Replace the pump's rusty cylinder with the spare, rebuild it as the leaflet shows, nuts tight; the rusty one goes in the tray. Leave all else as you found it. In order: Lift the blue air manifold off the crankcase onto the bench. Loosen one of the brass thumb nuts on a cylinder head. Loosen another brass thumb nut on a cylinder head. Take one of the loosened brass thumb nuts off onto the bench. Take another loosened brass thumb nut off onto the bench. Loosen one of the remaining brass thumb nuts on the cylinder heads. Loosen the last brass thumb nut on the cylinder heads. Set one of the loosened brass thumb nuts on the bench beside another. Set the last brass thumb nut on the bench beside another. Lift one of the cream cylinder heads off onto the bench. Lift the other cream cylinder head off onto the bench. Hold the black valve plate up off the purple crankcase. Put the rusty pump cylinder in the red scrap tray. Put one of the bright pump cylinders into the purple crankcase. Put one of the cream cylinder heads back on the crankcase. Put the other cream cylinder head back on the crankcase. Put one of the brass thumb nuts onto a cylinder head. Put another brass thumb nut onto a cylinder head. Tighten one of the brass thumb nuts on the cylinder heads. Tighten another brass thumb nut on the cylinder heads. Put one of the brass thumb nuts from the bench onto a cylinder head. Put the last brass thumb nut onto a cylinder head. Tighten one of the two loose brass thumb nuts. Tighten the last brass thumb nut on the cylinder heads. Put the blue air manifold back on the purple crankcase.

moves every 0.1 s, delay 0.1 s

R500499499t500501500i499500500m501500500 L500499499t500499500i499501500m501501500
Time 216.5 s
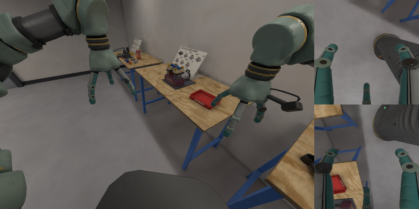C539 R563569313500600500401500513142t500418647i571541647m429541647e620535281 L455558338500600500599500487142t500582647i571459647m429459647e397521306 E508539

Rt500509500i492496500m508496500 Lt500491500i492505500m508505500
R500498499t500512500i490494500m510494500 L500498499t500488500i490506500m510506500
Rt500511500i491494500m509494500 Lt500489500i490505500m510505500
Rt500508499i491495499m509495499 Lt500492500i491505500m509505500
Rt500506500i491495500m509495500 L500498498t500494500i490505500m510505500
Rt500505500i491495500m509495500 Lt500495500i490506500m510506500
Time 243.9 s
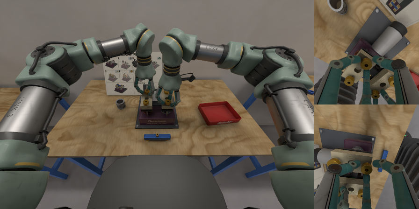C545 R512590339500600501454501411035t500475646i522512646m478512646e578539318 L485590359500600500546500589034t500525646i521487646m479487646e427537320 E500545

R500499499500584501500 L500498499500585500500
R500499498500585501500 L500499499500584500500
R500499498500585500500 L500498499500584500500
R500499499500585500500 L500499498500584500500
R500499499500585500500 L499498498500585500500
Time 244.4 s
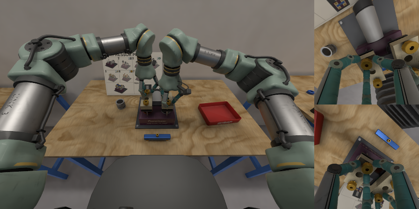C545 R512590339500600501400500502035t500475646i522512646m478512646e577547319 L485590359500600500600500499035t500525646i522487646m478487647e427533319 E500545

R500498499500580501500 L499499498500581500500
R500499499500560501500 L499499499500560500500e502499500
L500499499500536500500
R500499498500516500500
hold
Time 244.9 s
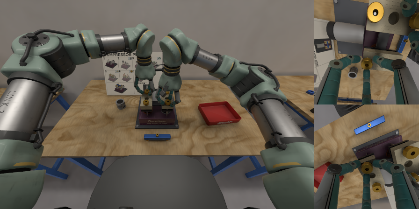C545 R512590339500600500441500581035t500475646i522512646m478512646e575553320 L485590359500600500559500419035t500525646i522487646m478487647e427530318 E500545

hold
hold
Rt500504500i497499500m503499500 Lt500496500i497502500m504502500
R500499499500499500500t500505500i496498500m503498500 L500498499500499500500i496502500
R500499499500498500500m503498500 L500498499500498500500t500496500i496502500m504503500
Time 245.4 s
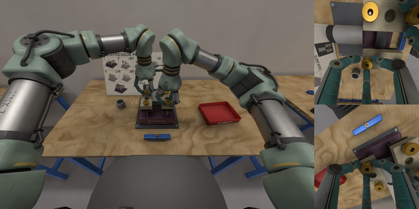C545 R512590339500600500445500584032t500477646i521512646m479512646e575553320 L485590359500600500555500416031t500523646i521488646m480488647e428531318 E500545

Rt500505500i496498500m503498500 Lt500496500i496502500m504503500
R500499499500497500500i500501500m503498500 L500499498500497500500t500495500i496502500m504502500
R500499499500492500500t500500501m503498500 L500499498500492500500t500498499i497502499m504502498
R500499499500471500500t500503499i497498499m502499499 L500499499500471500500t500493497i492505496m510506495
R500499499500448500500t500508496i490494496m508496496e502491499 L500499499500449500500t500489494i487508492m515510491
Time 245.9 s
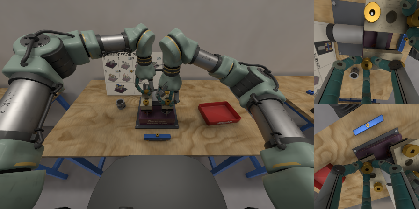C545 R512590339500600500441500581026t500480647i519512646m483510646e575553321 L485590359500600500559500419024t500520647i517490647m483489647e428531318 E500545

R500498499500430500500 L500499499501430500500i487507493
R500498499501421500500t500509496i489493495m510496495 L500498499501421500500m513509492
R500498499501418500500t500510495i488492494m512495494 L500498499501417500500i487506493m514509492
R499498499501416500500t500512495i486491493m514493493 L500498499500416500500t500488495i485507492m516511491
R500498498500416499500t500513494i484490492m516493492 L500498499500415500500t500487493i483508490m518512489
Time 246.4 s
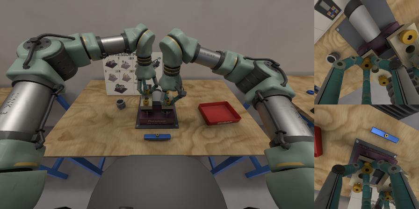C545 R512590339500600500400500503022t500482646i517511646m483509645e577548320 L485590359500600500600500497022t500519646i516491646m483490646e427533319 E500545

R500498498500415499500t500515493i483489490m518492490 L500498499500415500500t500486493i482509490m519512488e502515504
R500497498500415499500t500515492i482488489m519492489 L500498499501415500500
R500497498500415499500 L500498499501415500500t500487494
R500498498500416500500i483488490m520492490 L500498499501415500500
R500498498500416500500e500487497 L500498499501415500500
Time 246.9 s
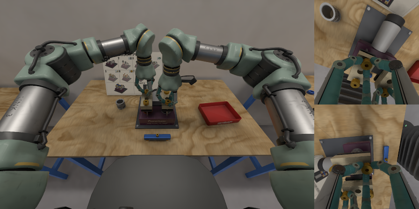C546 R512590339500600500453500411021t500483646i516510646m483508645e578539318 L485590359500600500547500588021t500518645i516491645m483490646e427537319 E500545

R501497498500416500500 L500498499500415500500
R501498498500415500500 L500498499500415500500
R501497498500415499500 L500498499500415500500e505517504
R501498498500415499500 L500498499500415500500
R501498498501415500500 L500498499500416500500
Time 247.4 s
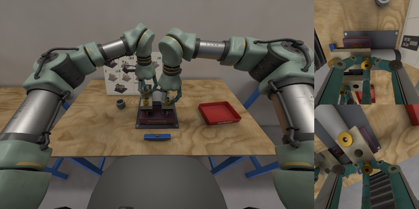C545 R511590339500600500558500419021t500482646i517510646m483508645e578534317 L485590359500600500442500581021t500518645i516491645m484490646e427542320 E500545

R502498499500420500500 L500498499500420500500
R502498499500440500500 L500498500500440500500
Li481508490m518513489
L500498500500484501500t500489495i484506492m515511491
Lt500488494i482507490m517512489
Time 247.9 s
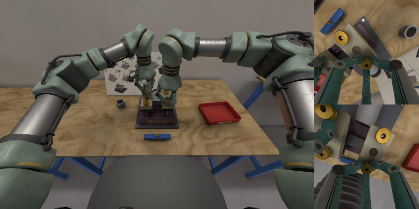C545 R511590339500600500599500489021t500482646i517509646m483508645e578529316 L485590359500600500401500511021t500518645i516491646m484490646e428548322 E500545

Lt500487494i481508490m518513489
L500498499501499500500
L500498499501500500500
hold
Ri482490490m519493490
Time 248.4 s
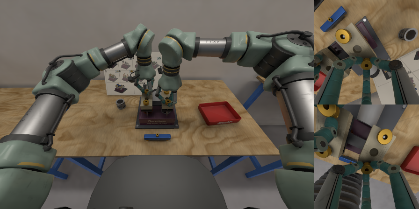C545 R511590339500600500600500492021t500482646i517509646m483508645e578529316 L485590359500600500400500508021t500518645i516490646m484490646e428548322 E500545

Rt500512495i486493493m514495493 Lt500490495i485506492m514510492
R501498499501503500500t500504498i495497498m505498498 L500498500500503500500t500497499i495502498m505503498
R501498499501510500500t500499500i501500500m499500500 L500498500500510500500t500501500i501500500m499500500
R501498499500530500500t500498500i502501500m498501500 L500498500500530500500t500502500i502499500m498499500
R501498499500553500500t500497500i503502500m498502500e500512504 L500498499500553500500t500503500i502499500m497499500e501493499
R501499499500571500500t500497500i503502500m497502500 L500499499500571500500t500503500i502499500m497498500
R500499499500580500500i502501500 L500499498500580500500
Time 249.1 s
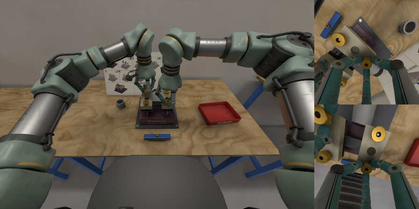C545 R511590339500600500595500469027t500479647i519510646m481509646e578530316 L485590359500600500405500531027t500521646i519489646m482489646e428546321 E500545

R500499499500583500500 L500499498500583500500
R500499499500584501500t500498500i500501500m499501500 L500498498500584500500
R500499498500584501500i501501501m499502501 L500498498500584500500t500501500i501499500m499500500
R500499499500584501500t500498500 L500498499500584500500t500502500
R500499499500585500500i501501500 L500499499500584500500i502499500e502489498
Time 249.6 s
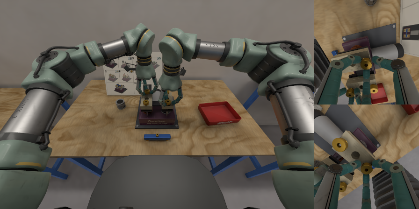C545 R512590339500600500519500402033t500475647i521512646m479511646e578536317 L485590359500600500481500598032t500523646i520488646m479488646e427540320 E500545

R500499499500585500500 L500499499500585500500m499499500
R499499499500585500500 L500499498500585500500
R499498499500584500500e495521505 L499498498500585500500
R500499498500584500500 L500498498500584500500
R500499498500585501500 L500498499500584500500
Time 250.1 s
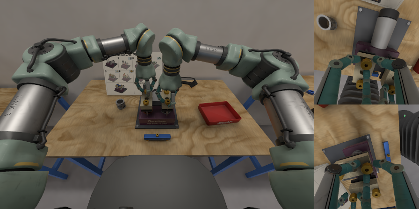C545 R512590339500600501420500440035t500474647i522513646m478512647e578541318 L485590359500600500580500560035t500525646i522487646m478487646e427535319 E500545

R500499498500585501500 L500499499500584500500
R500499499500585501500 L500499499500585500500
R500499499500584500500 L500499499500585500500e503495499
R500499499500580500500 L499499498500581500500
R500499499500560500500 L499499499500560500500
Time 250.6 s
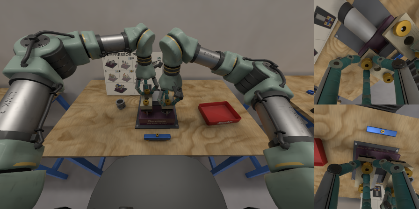C545 R512589339500600501410500545035t500474647i522513646m478512647e576549320 L485589359500600500590500456035t500525646i522487646m478487646e427531318 E500545

L499498499500536500500
R500499499500516500500
hold
hold
hold
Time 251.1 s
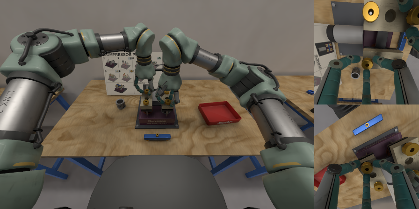C545 R512589339500600500445500583035t500474647i522513646m478512647e575553320 L485589359500600500555500416035t500525646i522487646m478487646e427530318 E500545

Rt500504500i497498500m504498500 L500499498500499500500t500497500i497502500m503502500
R500498498500499500500t500505500i496498500m505498500 Li496502500m504503500
Rt500505500m505498500 L500499498500498500500t500496500
R500498498500498500500t500505500i496498500m505497500 Lt500497500i496502500m504502500
R500499499500497500500t500504500i496498500m503498500 L500499499500497500500t500497500i496502500m504502500
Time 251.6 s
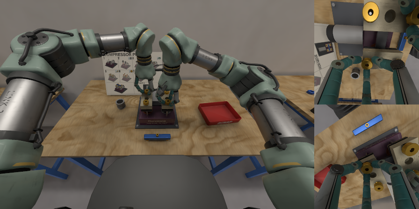C545 R512589339500600500445500583026t500479647i519511647m483510647e575552320 L485589359500600500556500417027t500522646i519489646m481489646e427530318 E500545

R500499499500491500500t500503499i497498499m504497498 L500499499500492500500t500501500i496502500
R500499499500471500500t500508495i489493494m512493493e500499500 L500499499500472500500t500496498i495503497m506504497
R500499499500449500500t500514492i482489489m519489488 L500499499500449500500t500490496i489507494m512508493
R500499499500430500500t500515492i481488488m520489488 L500499498500430500500t500486494i484509491m517511490
R500498498500421500500i482488489 L500498498500421500500m516511490
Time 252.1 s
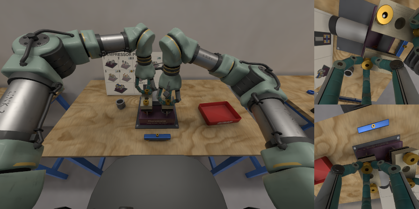C545 R512590339500600500421500562021t500482646i517511646m484508646e575552320 L485589359500600500579500438022t500520646i516492646m484490646e428530318 E500545

R500498498500417500500m520491489 L500498498500417500500t500486494i484508491m517512490e501513504
R500498498500416500500 L500498499501416500500i483508490m517513489
R501498498500416500500 L501498499501415500500
R501498498500416500500 L501498499501415500500
R501498498500415499500 L501498499500415500500
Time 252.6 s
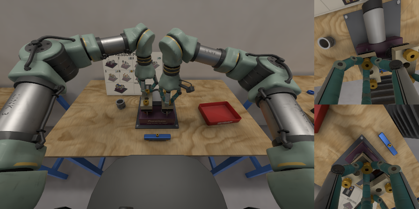C546 R512590339500600500409500459021t500482646i516511646m484508646e577544319 L485589359500600500592500540021t500519645i515491645m484490646e427534319 E500545

R501498498500415499500 L501498499500415500500
R501498498500415500500i483487490 L501498499500415500500e503515504
R501498498500416500500 L501498499501415500500
R502498498500416500500 L501498499501415500500
R502498498501416500500e500488497 L501498500500415500500
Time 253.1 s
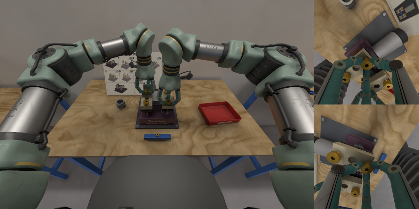C545 R511590339500600500496500400021t500482646i516510646m484508646e578537317 L485590359500600500504500600021t500519645i515491645m484490646e427539320 E500545

R502498499501415500500 L501498500500415500500
R502498499500415500500 L501498500500415500500m517515489
R502498499500415499500 L500498500500416500500e506518504
R501498499500420499500 L500498500500420500500
R501498499501440500500 L500498500500440500500
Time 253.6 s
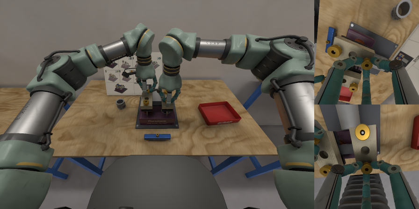C545 R511590339500600500588500452021t500481646i517510646m485508646e578532316 L485589359500600500413500549021t500519646i515491645m484490646e427544321 E500545

R501498500501464500500
Ri483487489m520492489
R501498500 L500498500500494500500
hold
hold
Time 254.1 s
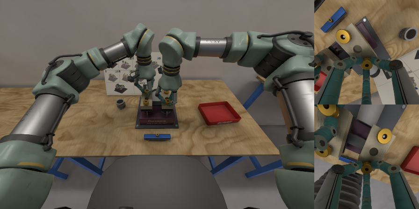C545 R511590339500600500600500492021t500481646i517510646m485509646e578529316 L485589359500600500400500509021t500519646i515491645m484490646e428548322 E500545

hold
R501498500500504500500t500512495i487490492m515494492 L500498500501503501500t500490495i487506493m513511492
R501498500500510500500t500504499i495497498m505498498 L500498500501510501500t500496499i495502498m504504498
R501498500500531500500t500499500i501500500m499500500 L500498500501531500500t500501500i501500500m499500500
R501498500500553500500t500498500i501501500m498501500 L500498500500553500500t500502500i502499500m498499500
R501499500500571500500t500497500i502502500m497501500 L499499500500571500500t500503500i503499500m497498500
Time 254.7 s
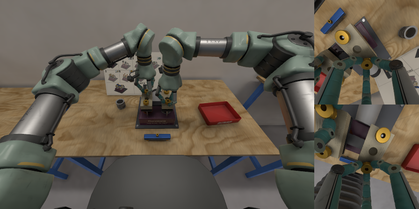C545 R511589339500600500599500484024t500480647i518510646m484509646e578529316 L485589359500600500401500516023t500520646i516490646m483490646e428547322 E500545

R500499499500580500500t500497499i503502500m497502500e499516505 L500499499500580500500t500503500
R500499499500583500500i502502500 L500499499500583500500t500502500
R499499498500584500500t500499500i501501500 L500498498500584500500e501487498
R499499498500585500500i501501500m498501500 L499498498500585500500
R499499499500585501500m498501500 L499498499500585500500
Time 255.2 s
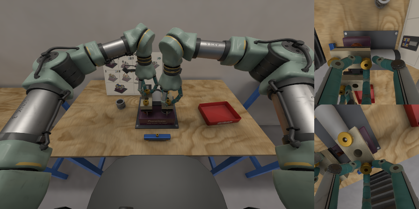C545 R512589339500600500540500408031t500476646i521512646m480512646e578534317 L485589359500600500460500592030t500524646i520489646m480488646e427541320 E500545

R500499499500585501500t500499500 L500498499500585500500i501499500m499499500
R500499499500585500500 L500498499500584500500t500501500i502499500m498499500
R501499498500585500500 L500499498500584500500
R500498498500584500500m499500500 L500499498500584500500t500502500m498500500e503492499
R500499499500584500500 L500499498500585500500i501499500
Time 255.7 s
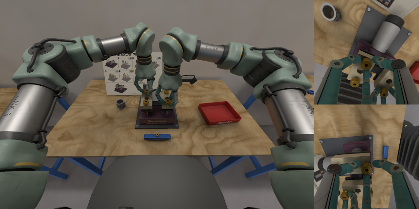C545 R512589339500600500436500424034t500475646i522512646m479513646e578540318 L485589359500600500564500577033t500524646i521488646m479487646e427535319 E500545

R500499499500584500500e494523505 L500499499500585500500
R500499499500585501500 L500499499500585500500
R500499499500585501500 L499499499500585500500
R500499499500585501500 L500498499500585500500
R499499498500580500500 L500498498500580500500
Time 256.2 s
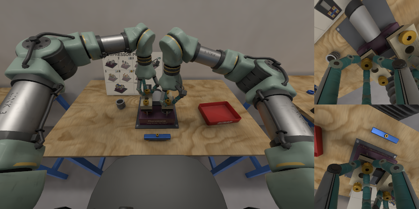C545 R512589339500600500403500524034t500475646i522512646m478512647e577548320 L485589359500600500597500476035t500526646i522487646m478487646e427532318 E500545

R499499499500560500500 L500498499500560500500
R499498499500536500500
R500499499
hold
L500499498500502500500
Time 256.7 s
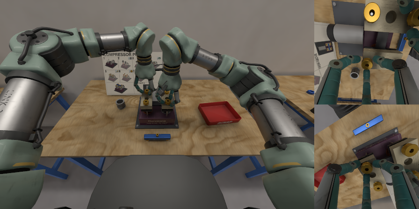C545 R512589339500600500444500583035t500475646i522512646m478512647e575553320 L485589359500600500556500417035t500526646i522487646m478487646e428529318 E500545

hold
hold
Rt500503500i497498500m504498500 L499499499500499500500t500497500i498501500m503502500
R500498499500499500500t500504500i496498500 Lt500491500i497502500m504502500
R500498499500498500500t500504500m504498500 L500499499500498500500t500496500m504502500
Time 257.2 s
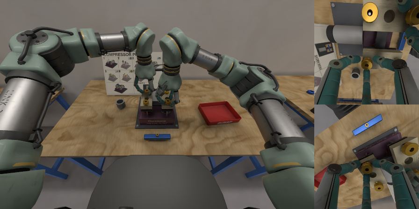C545 R512589339500600500445500584033t500475646i521512646m478512647e575553320 L485589359500600500555500416034t500525646i522487646m478487646e428529318 E500545

Rt500504500i496498500m504498500 L500499499500498500500t500496500i497502500m504502500
R500499499500497500500t500504500i499499500m504498500 L500499499500497500500t500502500i497502501m504502500
R500499499500492500500t500501500i498499499m503499499 L500499499500492500500m504502500
R500499499500471500500t500505498i492495496m508496496 L500499499500472500500t500499500m500501500
R500499499500449500500t500509495i487492493m513493493 L500499499500449500500t500494498i495503497m506504497e501510503
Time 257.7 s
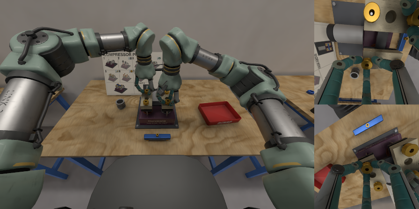C545 R512589339500600500442500582025t500480647i518511647m483510647e575552320 L485589359500600500558500418026t500522647i518490647m483490647e428529318 E500545

R500498499500430500500t500510495i486491493m513493493e504486498 L500499498500430500500t500491497i492505495m509506495
R500498498501421500500i487491493 L500498498500421500500t500491497i491505495m511507494
R500498498501417500500t500510496i487490493m514494493 L500498498501417500500t500491496i490505495m512509493
R500498498501416499500t500511495i485489492m516493492 L501498498501416500500t500489496i488506494m513510493
R501498498500416499500t500513494i483488490m518492490 L501498499501415500500t500488495i486507493m515512491
